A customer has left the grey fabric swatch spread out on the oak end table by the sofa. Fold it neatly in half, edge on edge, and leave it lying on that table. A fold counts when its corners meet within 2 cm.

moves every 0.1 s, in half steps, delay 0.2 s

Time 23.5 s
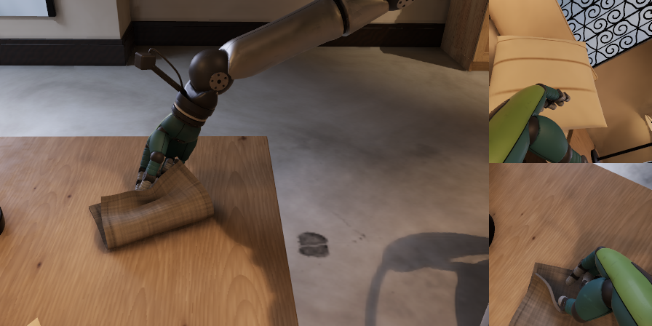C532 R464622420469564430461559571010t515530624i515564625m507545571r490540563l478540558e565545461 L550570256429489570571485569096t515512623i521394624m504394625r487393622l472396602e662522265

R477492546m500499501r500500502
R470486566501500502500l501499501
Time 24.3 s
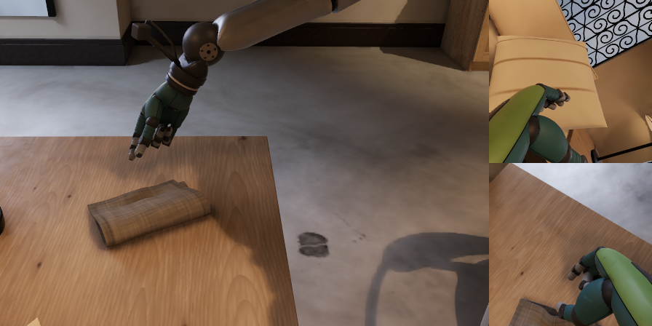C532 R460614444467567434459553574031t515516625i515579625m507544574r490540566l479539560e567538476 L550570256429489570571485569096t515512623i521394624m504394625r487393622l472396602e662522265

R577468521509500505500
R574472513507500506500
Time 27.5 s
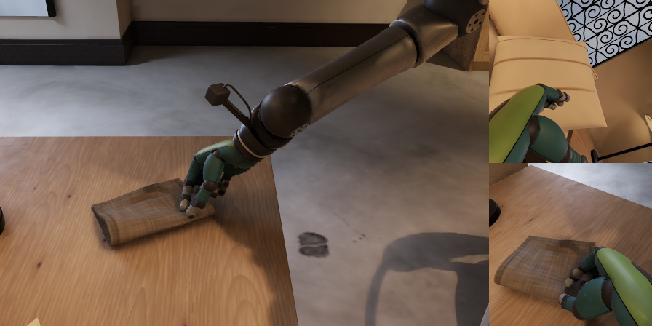C532 R484624410456576452453526584004t515533625i516560625m506544575r490540566l479539560e589553451 L550570256429489570571485569096t515512623i521394624m504394625r487393622l472396602e662522265

hold
R500490500
R500476500t500497500i499503500e501496514
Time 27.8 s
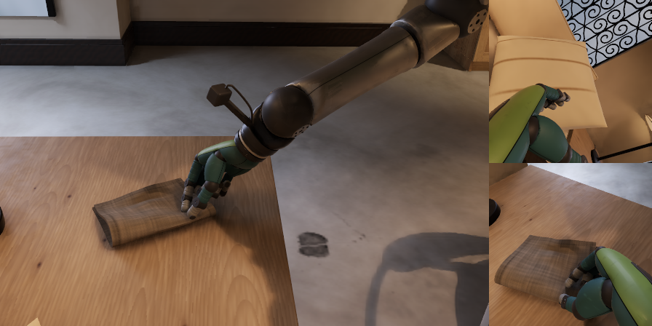C532 R484624410456576452453526584004t515533625i516560625m506544575r490540566l479539560e588554451 L550570256429489570571485569096t515512623i521394624m504394625r487393622l472396602e662522265

R501462502497500499500t500492500i499508500e501494523
R500454511495500498500t500487500i499514500
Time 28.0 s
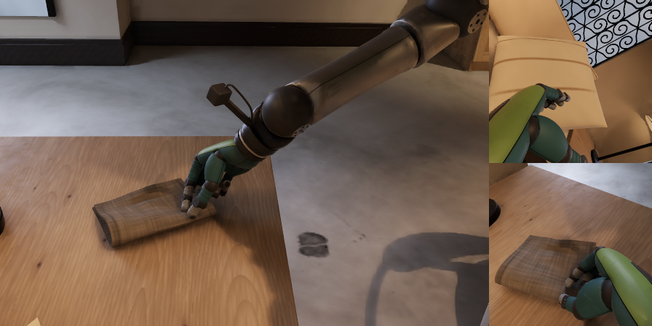C532 R484622410456576452453526584004t515533625i516560625m506544575r490540566l479539560e589553452 L550570256429489570571485569096t515512623i521394624m504394625r487393622l472396602e662522265

R499440530492500497500t500483500i500517500
R499432552490500496500t500482500i500518500
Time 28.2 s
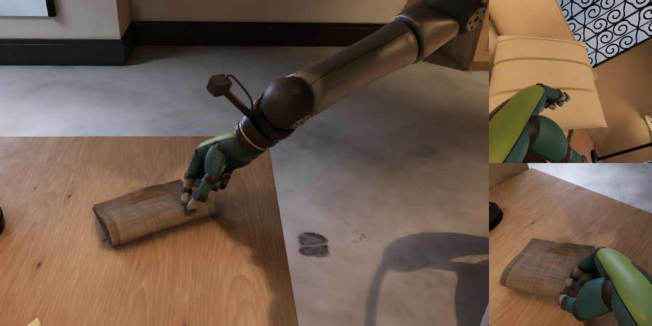C532 R484619410456576452453527584008t515530625i515563625m506544575r490540566l479539560e589553453 L550570256429489570571485569096t515512623i521394624m504394625r487393622l472396602e662522265

R499442574489500494500e502464581
R501460588489498494500e501456588
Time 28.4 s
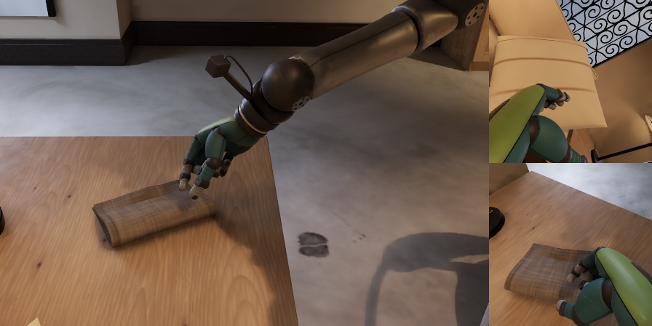C532 R484611414458575449454530583027t515518625i515576625m506544575r490540566l479539560e590550461 L550570256429489570571485569096t515512623i521394624m504394625r487393622l472396602e662522265

R500476597491498495500e504452585
R501488599492500497500e505450576
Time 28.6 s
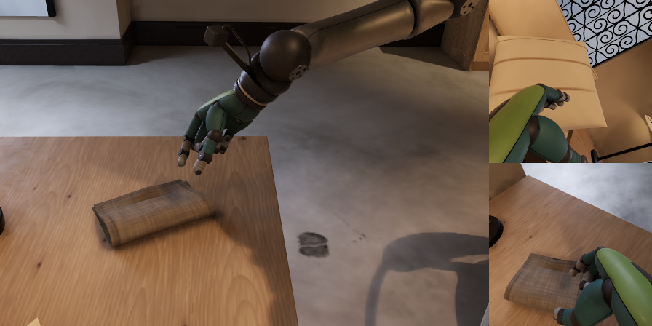C532 R485606420459574447455534582038t515511625i515583625m506544575r490540566l479539560e590548466 L550570256429489570571485569096t515512623i521394624m504394625r487393622l472396602e662522265

R499494595492500497500
R499500584495500498500
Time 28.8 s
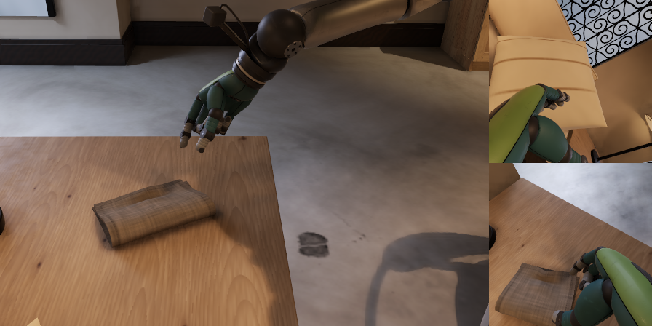C532 R485603433461573444455538581041t515508625i515585625m506544575r490540566l479539560e590540479 L550570256429489570571485569096t515512623i521394624m504394625r487393622l472396602e662522265

R502504568497500499500
R502504547497500499500
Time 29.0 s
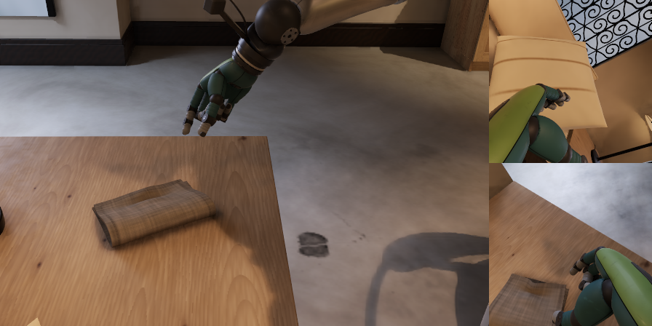C532 R485603443462572442455541580041t515508625i515585625m506544575r490540566l479539560e591535485 L550570256429489570571485569096t515512623i521394624m504394625r487393622l472396602e662522265

R500502526
hold
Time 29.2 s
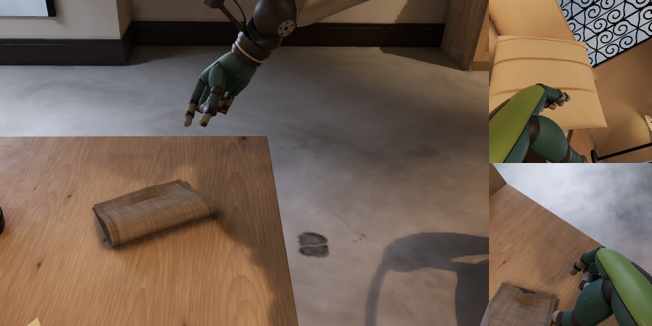C532 R485603450462571441456542579041t515508625i515585625m506544575r490540566l479539560e591533488 L550570256429489570571485569096t515512623i521394624m504394625r487393622l472396602e662522265

hold
hold
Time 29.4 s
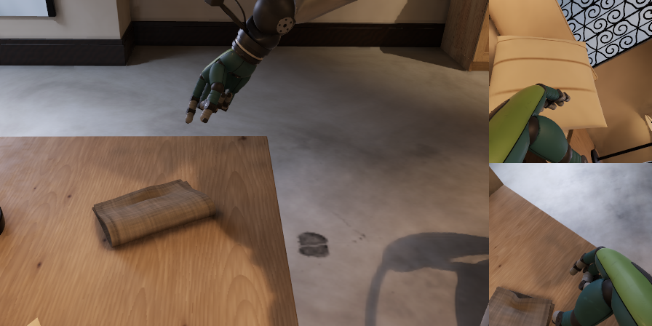C532 R485603452462571441456543579041t515508625i515585625m506544575r490540566l479539560e591532488 L550570256429489570571485569096t515512623i521394624m504394625r487393622l472396602e662522265

hold
hold
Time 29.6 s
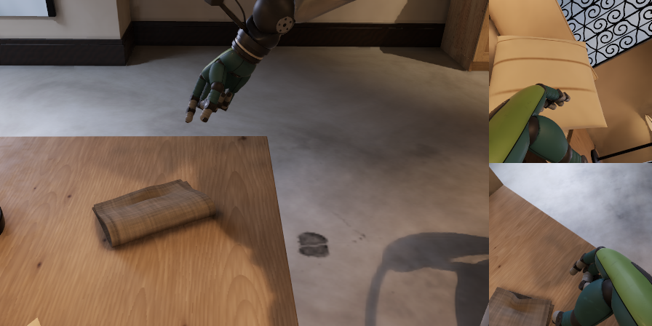C532 R485603452462571441456542579041t515508625i515585625m506544575r490540566l479539560e591532488 L550570256429489570571485569096t515512623i521394624m504394625r487393622l472396602e662522265

hold
hold
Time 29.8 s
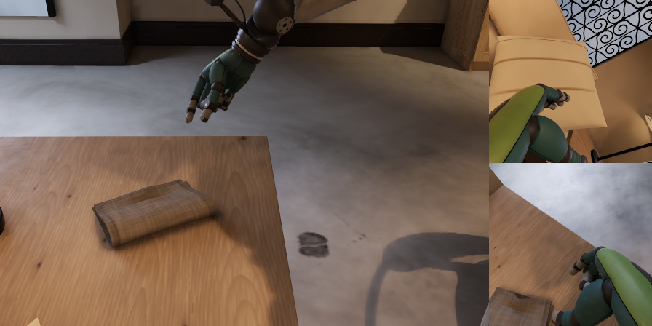C532 R485603452462571441456542579041t515508625i515585625m506544575r490540566l479539560e591532488 L550570256429489570571485569096t515512623i521394624m504394625r487393622l472396602e662522265

hold
hold
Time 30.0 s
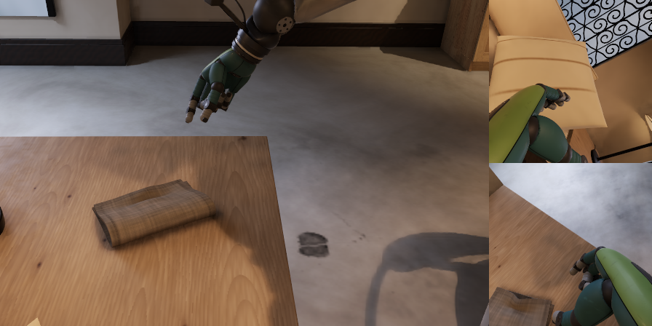C532 R485603452462571441456542579041t515508625i515585625m506544575r490540566l479539560e591532488 L550570256429489570571485569096t515512623i521394624m504394625r487393622l472396602e662522265

hold
hold
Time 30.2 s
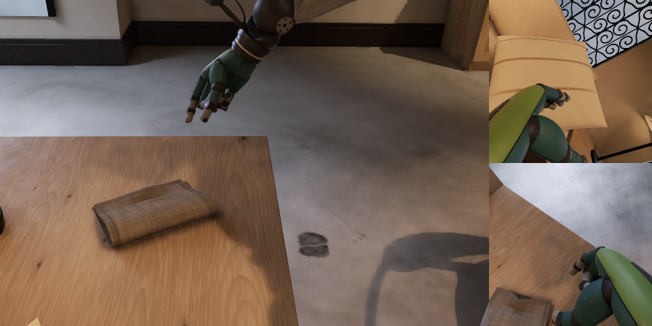C532 R485603452462571441456542579041t515508625i515585625m506544575r490540566l479539560e591532488 L550570256429489570571485569096t515512623i521394624m504394625r487393622l472396602e662522265

done
